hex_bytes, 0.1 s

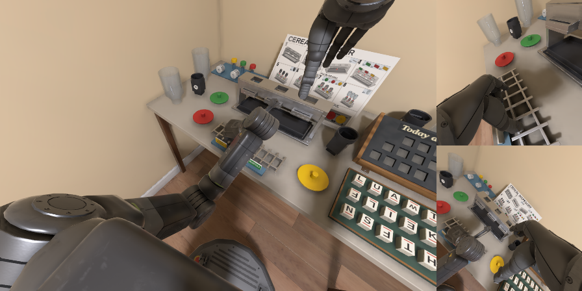R 163 162 289, 0 100 0, 43 0 90, 96, tips 15 -12 123, 21 106 124, 4 106 125, -13 107 122, -28 104 102. L 63 498 426, 15 97 17, 76 0 -65, 57, tips 15 3 124, 16 -94 127, 7 -44 74, -10 -40 66, -21 -39 59. Base. Head 26 48. Camera 545, -3 79 61, 100 4 0

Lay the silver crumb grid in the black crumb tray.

8008008008008008000008008008008008008008008008008008008008008008007F47FC8428008008006FC800800800800800800800800800800800800800800800800800800800800
